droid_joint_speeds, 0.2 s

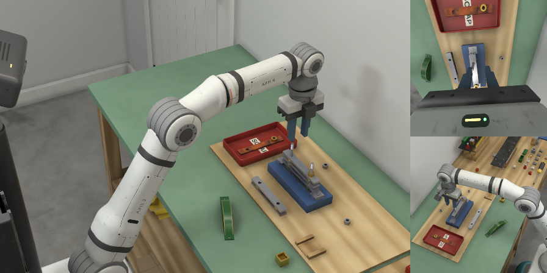R joints -6 29 62 0 90 96, 651 67 150, 0 0 -100, 100 1 0, 30. Torso joints 294. Base. Camera -149 -980 1154, 36 70 -62, 89 -46 -1

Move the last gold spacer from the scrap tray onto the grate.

[-0.16, 0.09, -0.14, 0.00, 0.05, 0.16, 0.73, 0.000, 0.000, 0.000, 0.00]
